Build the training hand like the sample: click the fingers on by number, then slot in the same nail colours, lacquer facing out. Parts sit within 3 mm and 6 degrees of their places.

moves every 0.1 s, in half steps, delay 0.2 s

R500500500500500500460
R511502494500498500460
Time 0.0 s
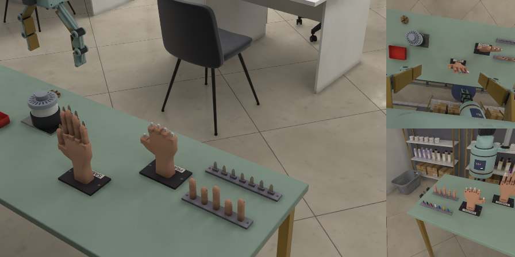C535 R404662579500600500582500442176e392527473

R526508486500496500460
R550516473500492500460
R574522462500486500460
R592528453500476500460
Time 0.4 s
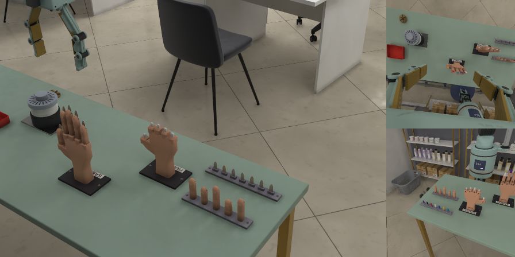C535 R407664577500600500583500444143e393527472

R596530450500468500460
R594532449500464498460
R596532450498464498460
R596534450498462498460
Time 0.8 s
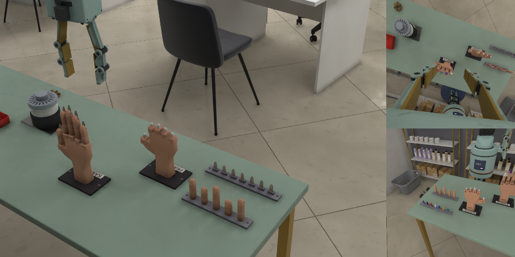C535 R426670567499600501592501461086e401526468

R596536452498462498468
R594536449499462496500
R594538451499462496500
R596540452499462496500
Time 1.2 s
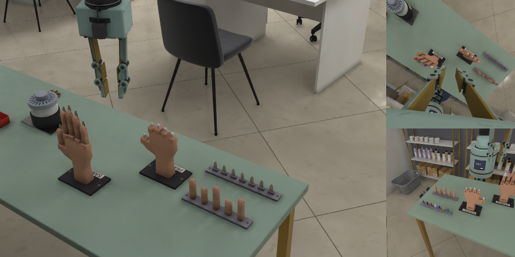C535 R446677556498600501599502488032e410526465

R596542452499462496500
R592542451501462496500
R592542453501462496500
R592546453499462496500
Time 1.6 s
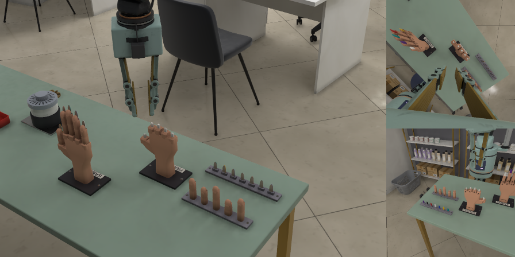C535 R466685546498600500599502517032e421528464

R592550455499464496500
R590550453499464496500
R590552453499462496500
R587558456499462496500
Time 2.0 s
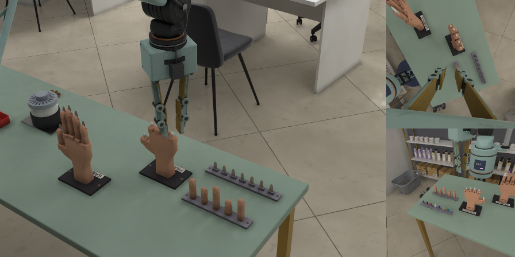C535 R486695536498600501590501543032e433532464

R585562458499462496500
R581566457501462496500
R579572459501462496500
R570582464501468496500
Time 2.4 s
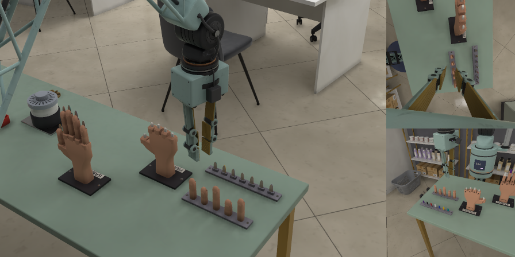C535 R504708526498600500575501566032e447538465

R561590473499478496500
R541598480499488496500
R524604489501494496500
R508592497
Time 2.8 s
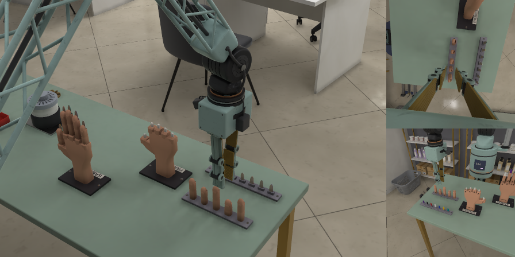C535 R518725519498600500559501580032e462548467

R502566502
R498540502
R498522502
R498510500
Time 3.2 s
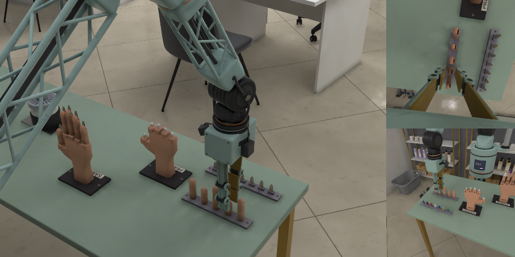C535 R520742518499600500558501581032e472559473

R500504500
hold
hold
R500500500500500500477
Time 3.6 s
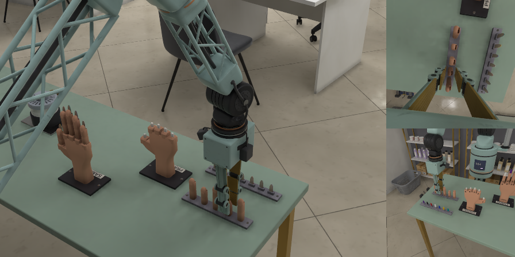C535 R520744518500600500558500581032e473561475

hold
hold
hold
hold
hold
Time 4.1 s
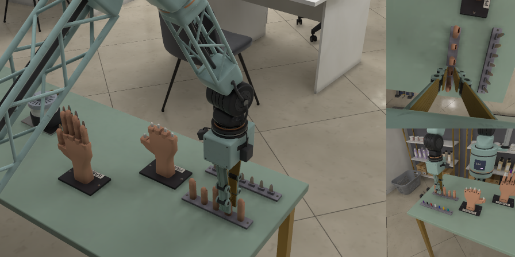C535 R520744518500600500558500581017e473561475

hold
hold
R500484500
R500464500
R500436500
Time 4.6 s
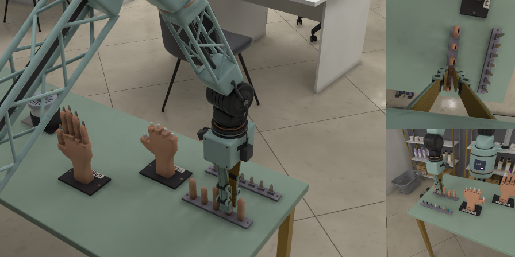C535 R520744518500600500558500581016e473561475

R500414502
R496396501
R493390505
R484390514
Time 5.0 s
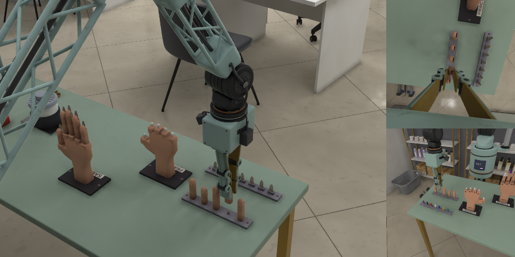C535 R520729518500600501558499581017e467553470

R474396526
R462402539
R450414549
R439428560
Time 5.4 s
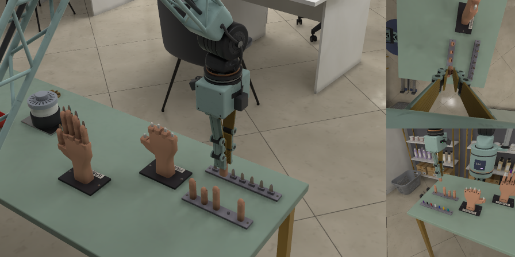C535 R516706522501600501558499581016e455541463

R429440568
R424454574
R422464575
R420478577
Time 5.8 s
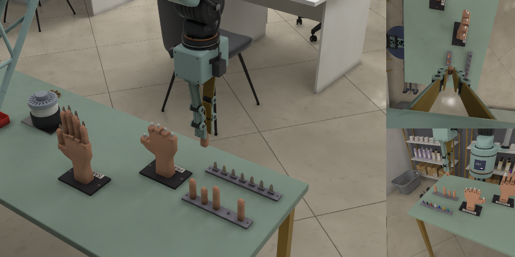C535 R502692535501600500558500581016e443535463

R418488579
R418498579
R418508579
R420520579
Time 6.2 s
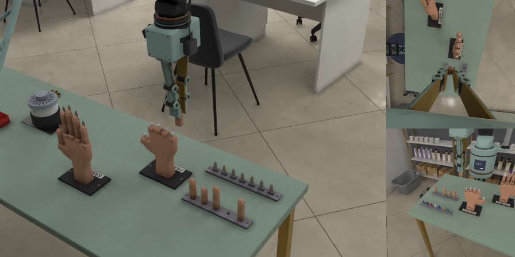C535 R485687551501600499558500581016e433534469

R420530575
R425548572
R434560565
R453576546
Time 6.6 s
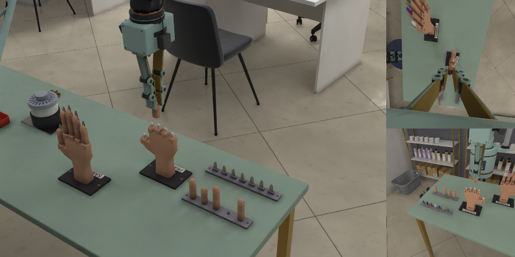C535 R469691567501600499558500581016e426538480

R472582526
R488572510
R498552502
R500530498502500500500
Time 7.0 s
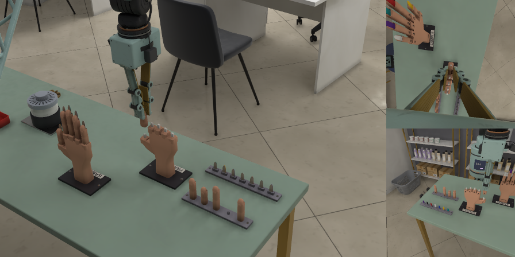C535 R460707576500600499558501581016e424546492

R500514500
R500506500
hold
hold
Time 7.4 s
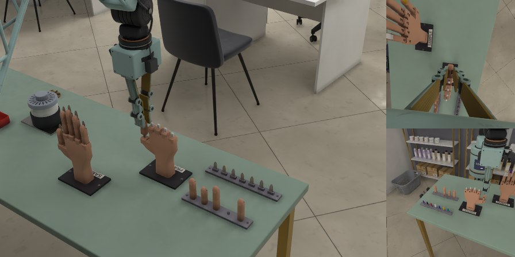C535 R459712576500600500558500581016e425549495

R500502500
hold
hold
R500500498
R501500496
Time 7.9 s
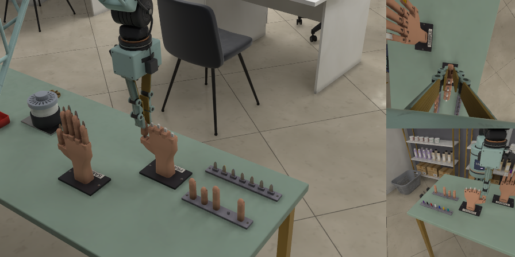C535 R460713576500600500558500581016e425549495

R502504498
R502508500
R500512500
R500512498
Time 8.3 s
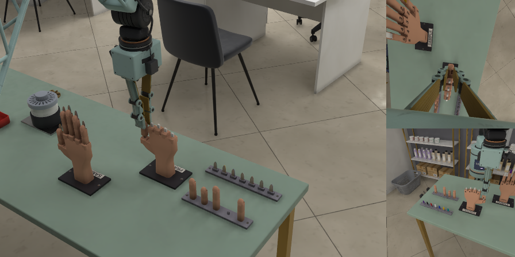C535 R460713576500600500558500581016e426549495

R500512500
R500514500
R500516500
R500520500
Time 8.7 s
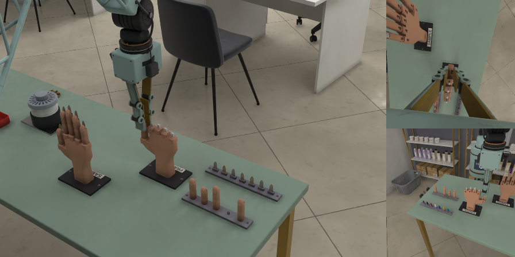C535 R460715576500600500558500581016e426550496

R502520498
R502518498
R502506498
R503496496
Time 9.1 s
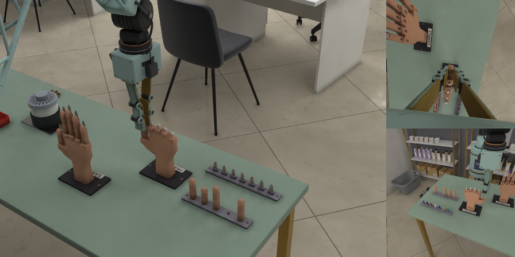C535 R459715576499600501558500581016e426551496

R503494496
hold
R502492498
hold
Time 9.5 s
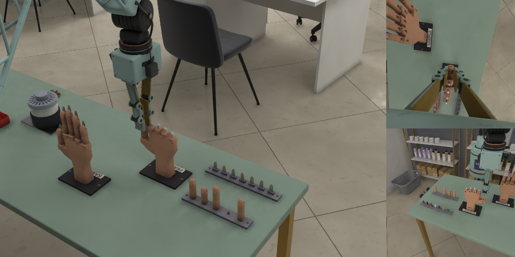C535 R459716576499600501558500581016e426550496

R500500500500500500500
hold
hold
hold
R500500500
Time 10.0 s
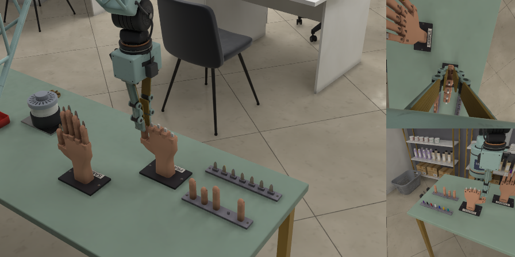C535 R459716576499600501558500581016e426550496

hold
hold
hold
R500500500500500500516
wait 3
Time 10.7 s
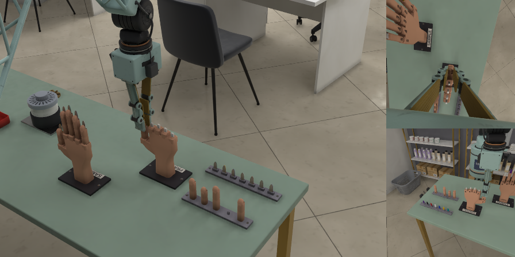C535 R459716576500600501558500581016e426550496

hold
hold
R502476498
R503452496498500500500
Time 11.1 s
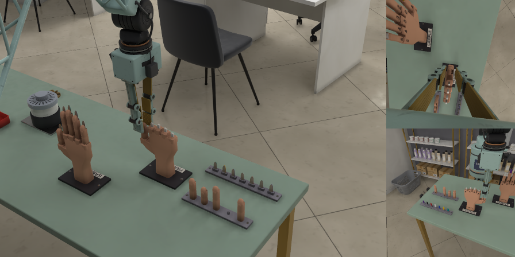C535 R459715576499600501558500581032e426550496

R507438493
R514444486
R534456463500500500500
R556468437
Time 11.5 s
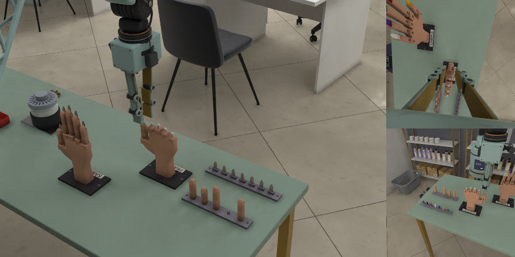C535 R460706575500600500558500581032e425547492

R570488421
R575506416
R573524416
R572538420
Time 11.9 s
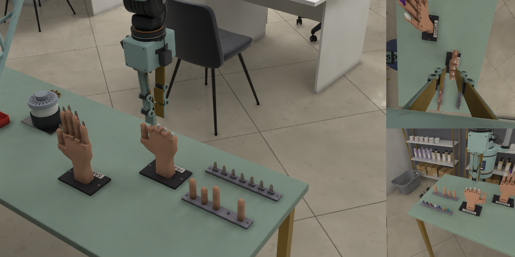C535 R472701561500600501558499581032e429541482

R565554427
R559566432
R551582441
R543592454
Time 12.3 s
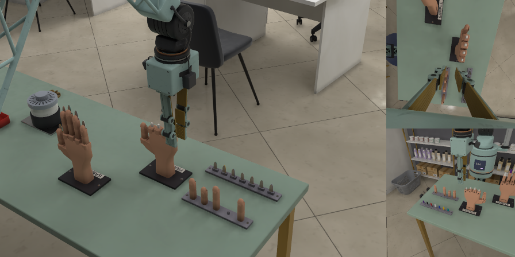C535 R487710545499600501558500581032e439541476

R529600468
R517598482
R507580491
R500554498
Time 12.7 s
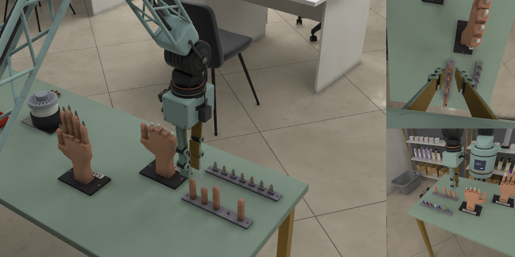C535 R495729536499600500558500581032e451549479

R498530500
R500516502
R500506500
hold
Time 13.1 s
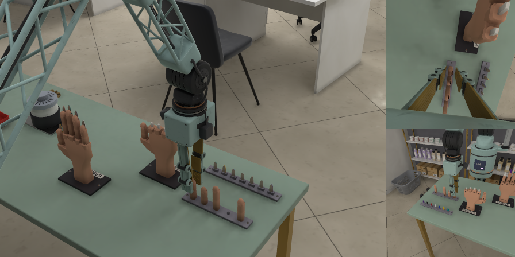C535 R495740535499600500558500581032e455556485

hold
hold
R500500500500500500476
hold
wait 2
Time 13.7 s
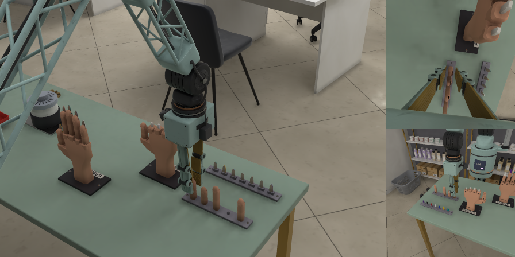C535 R495740535500600500558500581032e456556485

hold
hold
hold
hold
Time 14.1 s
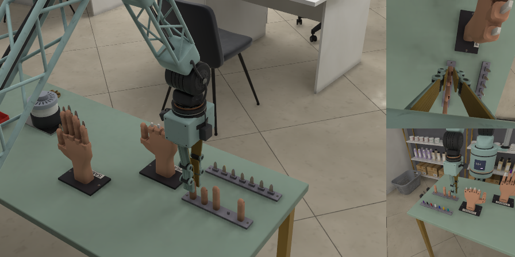C535 R495740535500600500558500581016e456556485

R500488500
R500470500
R500444502
R497426504
R493410507
R490398513
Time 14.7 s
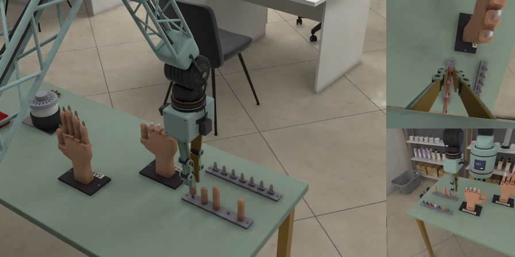C535 R495734535500600501558499581016e453552482

R483396522
R476400529
R468408540
R460414549
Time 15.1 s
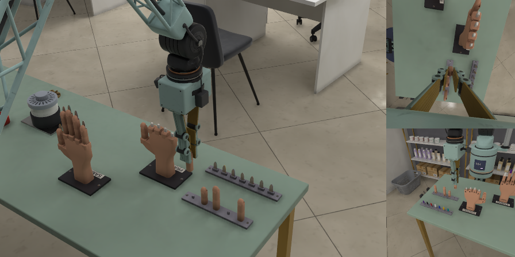C535 R493713538501600501558499581016e444542474

R452426562
R443440568
R438460578
R433476581
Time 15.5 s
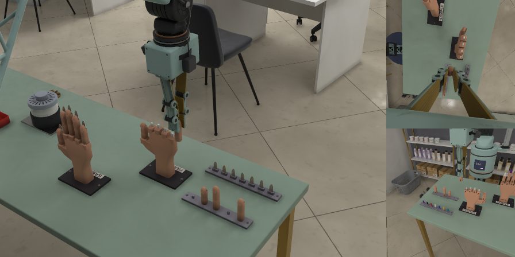C535 R485695548501600500558500581016e434536471

R436500579
R441518570
R460532549
R478534527
